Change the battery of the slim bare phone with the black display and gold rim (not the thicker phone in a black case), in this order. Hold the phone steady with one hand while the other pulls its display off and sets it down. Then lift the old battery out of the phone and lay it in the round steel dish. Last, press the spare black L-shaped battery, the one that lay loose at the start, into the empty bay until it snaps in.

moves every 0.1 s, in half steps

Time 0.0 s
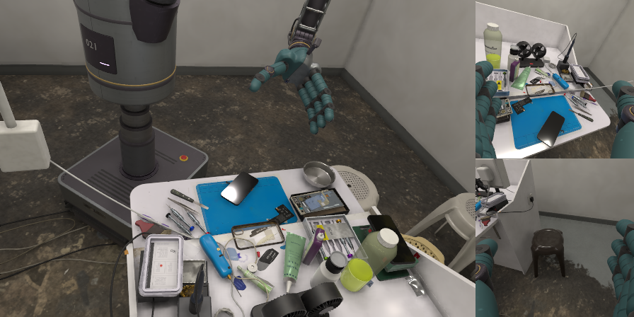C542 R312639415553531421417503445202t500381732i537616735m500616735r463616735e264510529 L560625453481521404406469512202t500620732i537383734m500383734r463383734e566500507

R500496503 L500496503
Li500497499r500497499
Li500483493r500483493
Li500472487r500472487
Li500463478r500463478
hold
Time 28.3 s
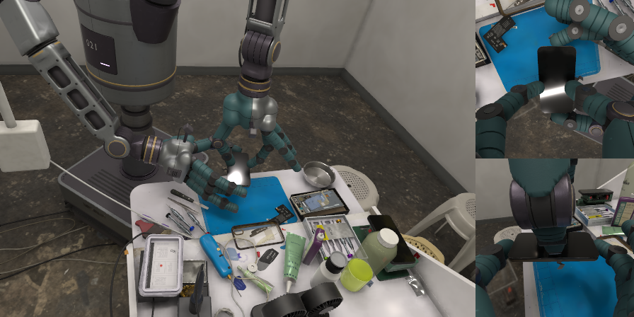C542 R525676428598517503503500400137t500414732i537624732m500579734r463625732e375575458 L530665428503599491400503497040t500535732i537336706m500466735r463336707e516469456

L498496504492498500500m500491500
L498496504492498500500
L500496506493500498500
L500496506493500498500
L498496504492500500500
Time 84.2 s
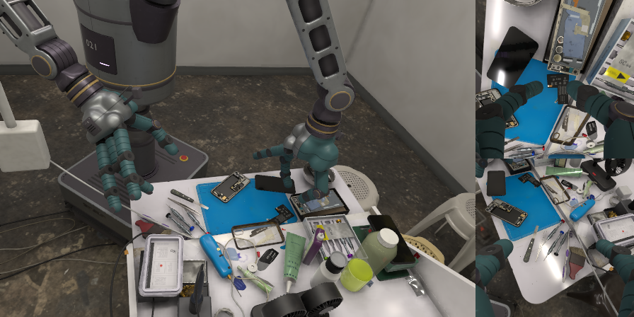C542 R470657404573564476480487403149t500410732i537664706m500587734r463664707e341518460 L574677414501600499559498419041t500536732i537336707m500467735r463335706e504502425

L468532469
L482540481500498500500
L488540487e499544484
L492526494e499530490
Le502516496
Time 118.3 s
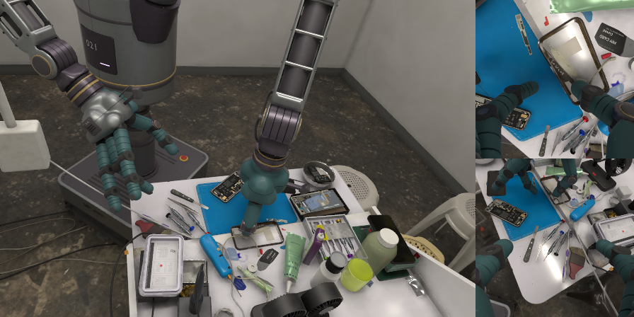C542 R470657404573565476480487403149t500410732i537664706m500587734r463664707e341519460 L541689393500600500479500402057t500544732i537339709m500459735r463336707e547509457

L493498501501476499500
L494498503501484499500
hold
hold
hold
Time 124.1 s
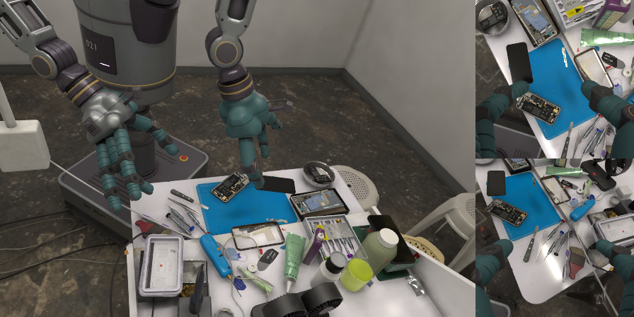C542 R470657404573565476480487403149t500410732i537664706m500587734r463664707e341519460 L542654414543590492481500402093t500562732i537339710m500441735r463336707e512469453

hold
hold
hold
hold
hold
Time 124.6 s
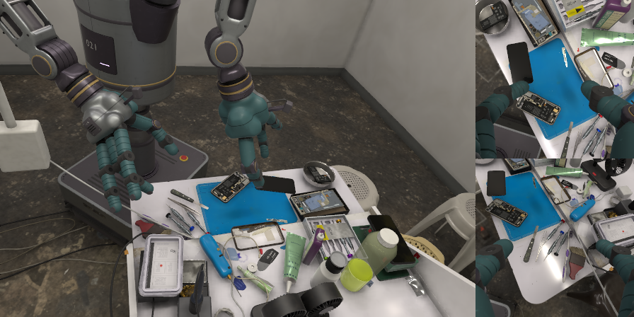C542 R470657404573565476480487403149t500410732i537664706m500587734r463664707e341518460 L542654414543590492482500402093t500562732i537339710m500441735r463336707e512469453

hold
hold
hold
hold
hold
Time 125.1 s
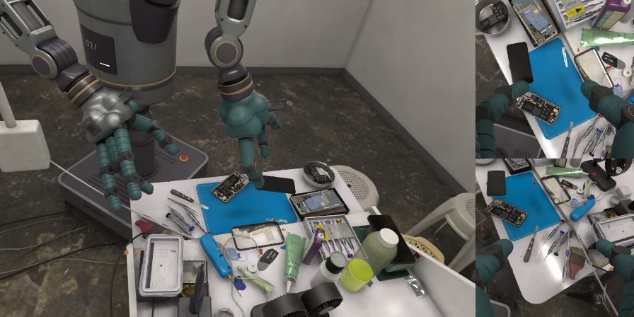C542 R470657404573565476480487403149t500410732i537664706m500587734r463664707e341518460 L542654414543590492482500402093t500562732i537339710m500441735r463336707e512469453

done
